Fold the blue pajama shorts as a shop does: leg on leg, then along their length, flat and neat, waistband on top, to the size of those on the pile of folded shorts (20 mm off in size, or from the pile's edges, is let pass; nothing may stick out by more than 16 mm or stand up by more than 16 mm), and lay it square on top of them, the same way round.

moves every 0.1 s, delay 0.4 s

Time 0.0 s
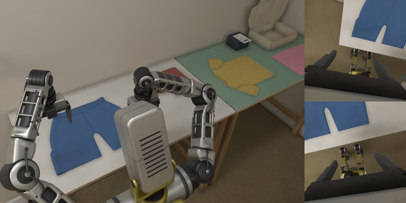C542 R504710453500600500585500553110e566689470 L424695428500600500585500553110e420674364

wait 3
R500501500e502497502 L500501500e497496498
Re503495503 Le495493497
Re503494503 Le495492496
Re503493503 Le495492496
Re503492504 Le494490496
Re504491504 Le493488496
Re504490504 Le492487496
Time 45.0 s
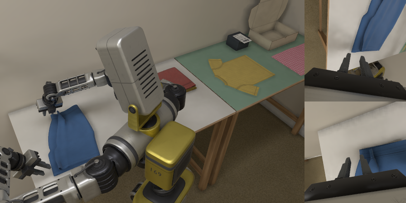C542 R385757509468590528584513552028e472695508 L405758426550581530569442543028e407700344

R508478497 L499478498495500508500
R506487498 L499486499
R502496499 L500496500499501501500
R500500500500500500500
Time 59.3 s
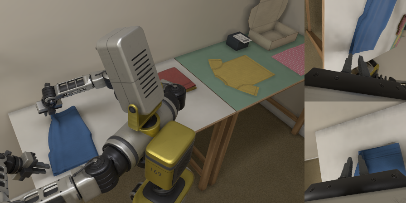C542 R385760510471589534584508553018e470696505 L405760428560571537561429537018e407704346

R508487500498500499500 L494483495496500505500
R509489501 L494483495497500505500
R505493500 L496489498
R502498500
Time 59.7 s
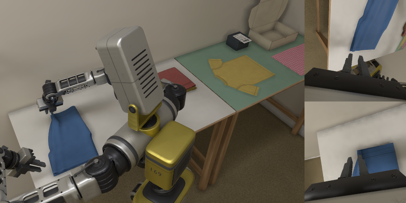C542 R387756510471590533584508553018e472693508 L402754425553578533566437540018e407701344

R500500500 L500500500500500500500
hold
R500501501500500500496
R503505504500500499500
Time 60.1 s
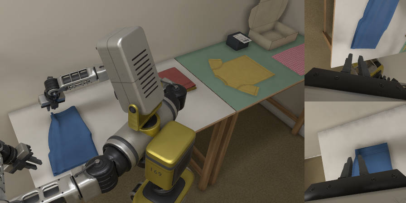C542 R390751510472591531584508553018e474690512 L400747424548582530570443543018e407698343

R506509508501500498496
R506510509501500498500
R506510509501500498500
R505510508501500498500
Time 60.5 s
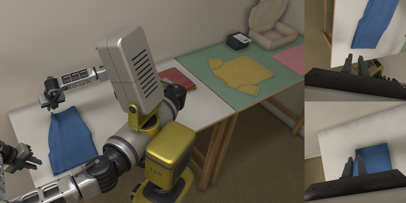C542 R390751510472591531584508553014e474690512 L400747424548583530570444543018e407698343

R504511506501500498490
R503512505501501498500
R502512504501501498500
R500512503501500498500
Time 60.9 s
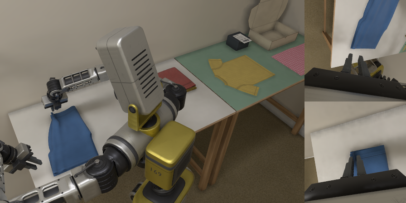C542 R393756514475591533585504553010e475691513 L400747424548583530570444543018e407698343

R498512501
R498512500
R497510499
R496507499
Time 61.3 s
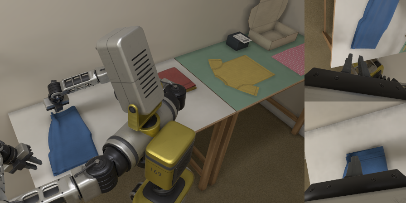C542 R394761517478591534585501552000e475694512 L400747424548583530570444543018e407698343

R495504498
R494502497
R493501496
R494501497
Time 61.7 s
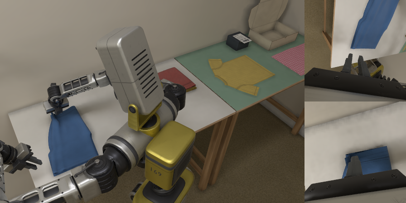C542 R393765517479591535585500553000e474697510 L400747424548583530570444543018e407698343

R494502497
R495503497
R495503497
R496502498
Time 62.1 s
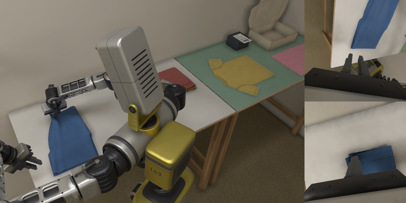C542 R390767515479591535585500553000e472699507 L400747424548583530570444543018e407698343

R497502497
R497502498
R497502499
R498502499
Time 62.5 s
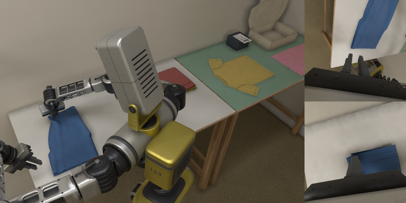C542 R388768514479591535585500552000e470700503 L400747424548583530570444543018e407698343

hold
R500500500
hold
hold
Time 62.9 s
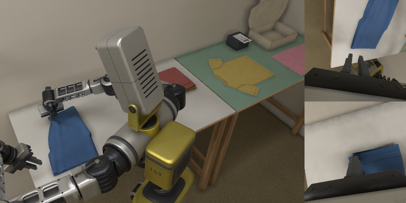C542 R387768513479591535585500553000e469701500 L400747424548583530570444543018e407698343

R500501501
R499502501
R499503501
R499503501
R500503501
R500503501
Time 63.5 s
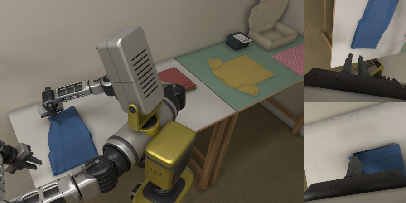C542 R387769513479591535585500552000e468701500 L400747424548583530570444543018e407698343

R499503501
hold
hold
R500503501
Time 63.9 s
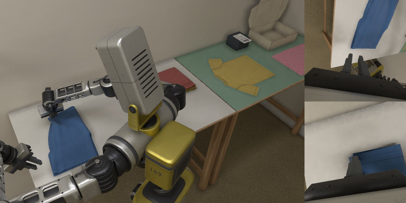C542 R387770513479591535585500553000e468702499 L400747424548583530570444543018e407698343

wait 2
R501496499
R502492498
R502487498
R503483497500500500514 L500500500
R505481497499500500512
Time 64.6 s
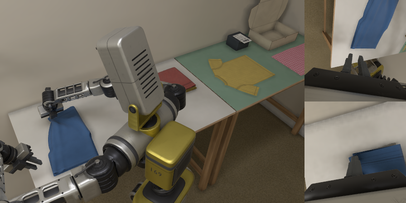C542 R386770514479591535585500553000e468702499 L400747423548583530570444543018e407698343

R508482499498500499510
R510483500497500498500
R511485501497500498519
R511487502497500498500
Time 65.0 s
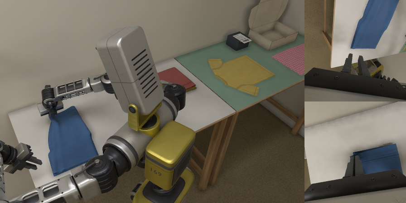C542 R387764512478591535585500553014e469698502 L400747424548582530570443543018e407698343

R510490503498500498500
R506495502
hold
hold
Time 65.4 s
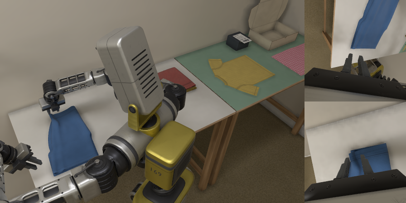C542 R391757512480593531585500553032e472693508 L400747424548582530570443543018e407698343

R502500500499504500503
R505500501497509500496
R506500502497511500500
R506501502497511500495
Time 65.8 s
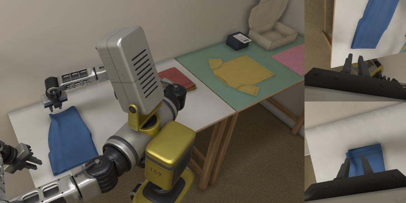C542 R394754513482594530585500553032e474691511 L400747424548583530570443543018e407698343

R506501502497511500500
R507501502497512500500
R507500502497513500500
R508500502497513500495
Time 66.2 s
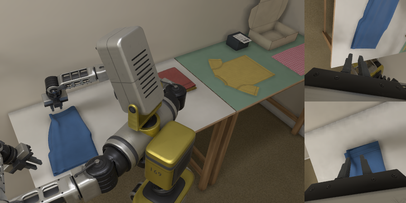C542 R396754514485595528590501543028e474691512 L400747424548583530570444543018e407698343

R508501502497513500500
R508501501497514500497
R508501501496515500500
R508501501496514500497
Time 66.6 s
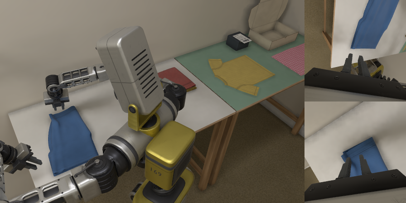C542 R399754515490596526597503526026e475692512 L400747424548583530570444543018e407698343

R509501502497515499500
R509501502497515499500
R509501502496515500500
R509501501496515500495
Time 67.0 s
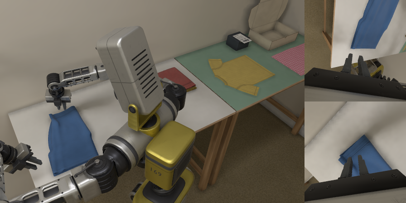C542 R402755515494597524600504507018e476692514 L400747424548583530570443543018e407698343

R509501501496515500500
R509501501496515500500
R509501501496516500500
R509501502497515500500
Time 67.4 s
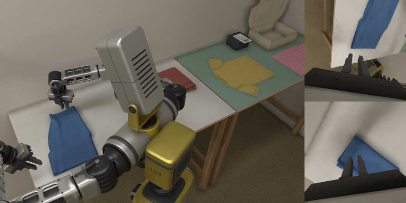C542 R406755516500598519599503484015e477692515 L400747424548582530570443543018e407698343

R509502502497515501500
R509502501497515501503
R509503502497514502503
R509504502498514502495
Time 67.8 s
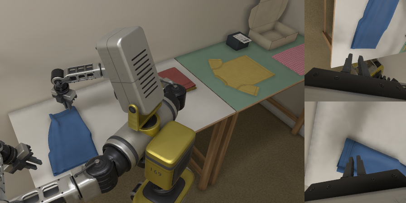C542 R410756517504599512592501461010e479693518 L400747424548583530570443543018e407698343

R509506502498514502500
R509507501498513502500
R508508502498513502500
R506509501498512502500
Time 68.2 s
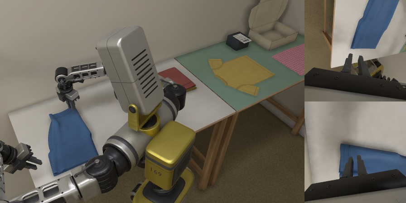C542 R414757518504600506579500439013e483694522 L400747424548582530570443543018e407698343

R505510501498511501500
R504512501498510501500
R502518501499507501500
R501523500
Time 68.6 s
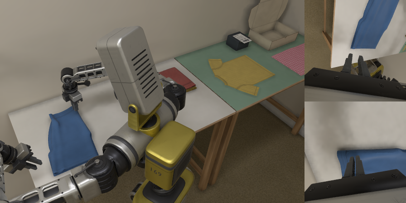C542 R418760519502600502565501424005e488696526 L400747424548582530570443543018e407698343

R501516500
hold
hold
hold
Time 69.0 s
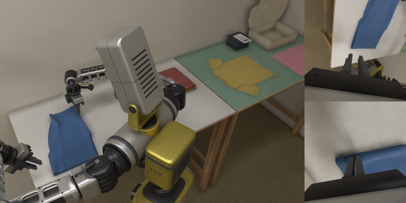C542 R420765519500600500553500415005e490699528 L400747424548583530570444543018e407698343

R500501500
R500502500
R500503500
R500503500
R500504500
hold
R501503500500500500512
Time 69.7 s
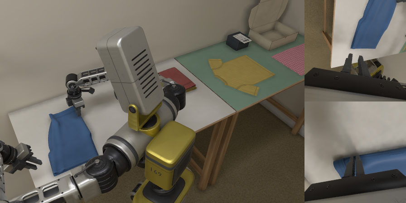C542 R420769519500600500553500415005e490701528 L400747424548583530570444543018e407698343

hold
R500503501
R500502501
R500503500500500500513
hold
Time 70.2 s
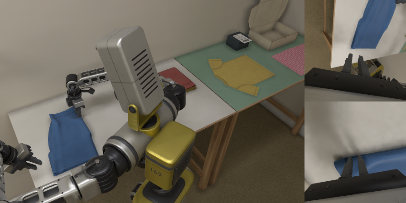C542 R420770519500600500553500415017e490701528 L400747424548583530570444543018e407698343

R500502501500500500512
R501503501
R501503501500500499513
hold
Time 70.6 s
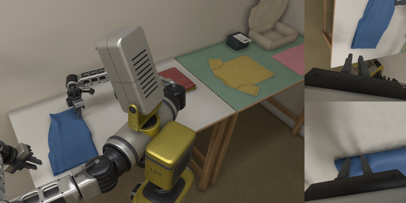C542 R420770519500600500553500415030e490701527 L400747424548583530570444543018e407698343

R500503501500500500513
hold
R500504501500501500512
hold
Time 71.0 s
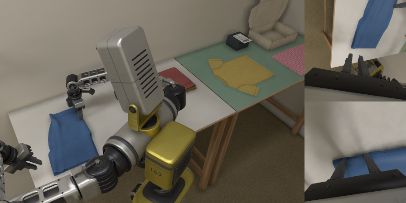C542 R420771519500600500553500415054e490702527 L400747423548583530570444543018e407698343

R500504501500500499513
hold
R501503501500500499513
hold
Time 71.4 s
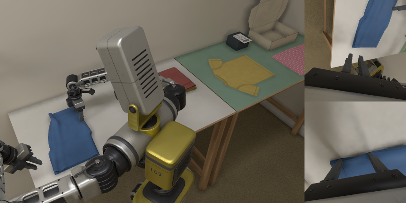C542 R420771519499600500553500415078e490702528 L400747423548583530570444543018e407698343

hold
hold
hold
hold
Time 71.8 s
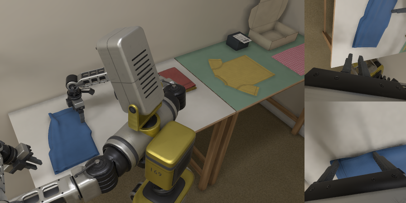C542 R420771519500600500553500415103e490701527 L400747424548583530570444543018e407698343

R501495500
R501489500499500500492
R502485499
R503484497500500500490
R505484492500500499483
R508486486500500499481
R509490484
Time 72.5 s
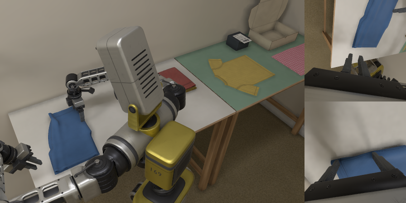C542 R420768519500600500553500415095e491700528 L400747424548582530570443543018e407698343

R509494485
R506497491
hold
hold
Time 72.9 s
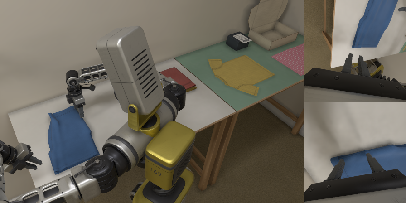C542 R423762515500600500553499415066e492697530 L400747424548582530570443543018e407698343

hold
R493501502499500501497
R486501505499500502492
R481500507499500502500
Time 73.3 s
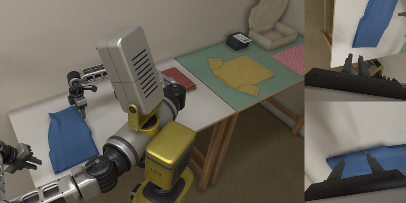C542 R425760511500600500553500415066e494696531 L400747424548583530570443543018e407698343

R478500509499500503494
R476500509499500504500
R475501509498500504494
R475501509498500504500
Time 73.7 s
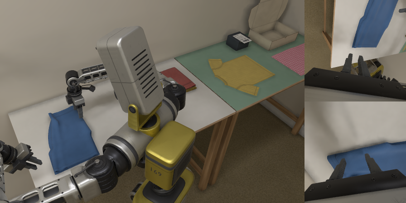C542 R421760513499600498553499415058e492697530 L400747424548583530570444543018e407698343

R477501509498500503497
R480506507499500503500
R483510506499500504500
R486512505499500503500
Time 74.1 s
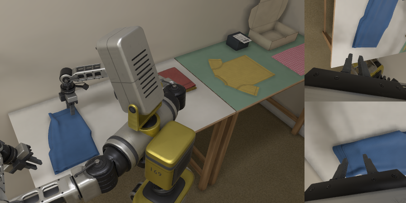C542 R412760516494600496553500415046e486698525 L400747424548583530570444543018e407698343

R490512503499500502500
R495508501
R498502501500500501503
hold
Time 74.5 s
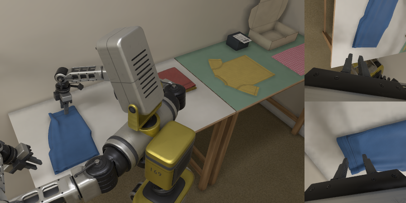C542 R402763520489599493553500415043e480700518 L400747424548583530570444543018e407698343

hold
R500500500501500500496
hold
hold
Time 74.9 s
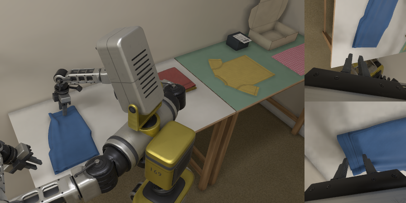C542 R400766520488599492553500415046e477702515 L400747424548583530570444543018e407698343

hold
R500502500
R500503500
R501505499
R501506499499501499500
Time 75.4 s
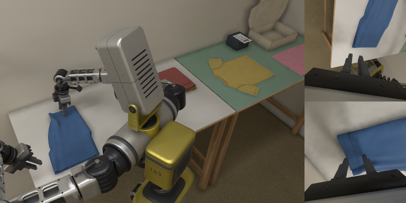C542 R400766520488599493553500415042e478702515 L400747424548583530570444543018e407698343

R501506499
R500504498500500500500
R500502499
hold
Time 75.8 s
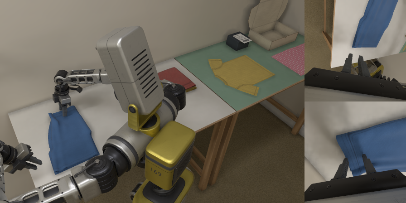C542 R400768520488599493553500415042e478703515 L400747424548583530570444543018e407698343

hold
hold
R500502500
R500503500
R499504500
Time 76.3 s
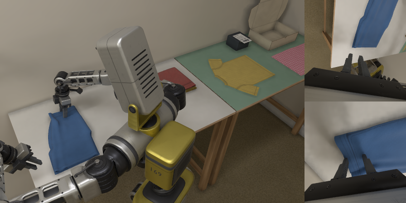C542 R400769519488599492552500415042e477704514 L400747424548583530570444543018e407698343

R499504500
R499504499
R500505499
R500505500
hold
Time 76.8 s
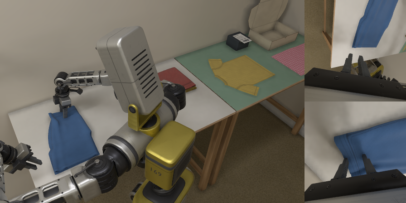C542 R400770519488599492552500415042e477704514 L400747424548583530570444543018e407698343

hold
R500505499499500500496
hold
R501504498500500499495
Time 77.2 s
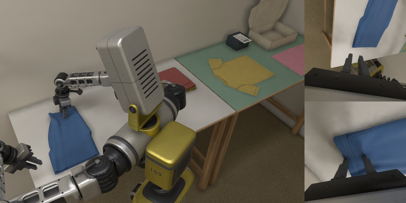C542 R400771519488599493552500415042e477704513 L400747424548583530570444543018e407698343

R502504497
R502504497499500500496
R502504498499500500500
R502505498499500499495
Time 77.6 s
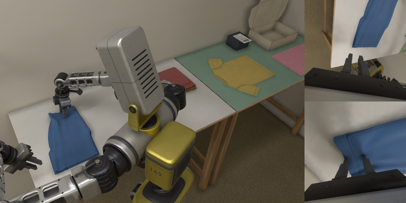C542 R400771519488599493552500415034e477704513 L400747424548583530570444543018e407698343

R502505497
R502505496499500500495
R502506497
R502506497500500499495
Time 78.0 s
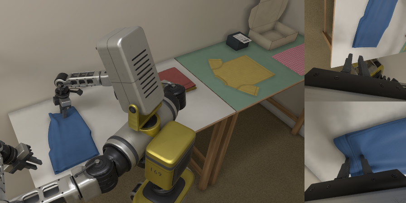C542 R400771519488599493552500415026e477704514 L400747424548583530570444543018e407698343

R503506497
R503506497499500499495
R503506497
R502507497499500499495
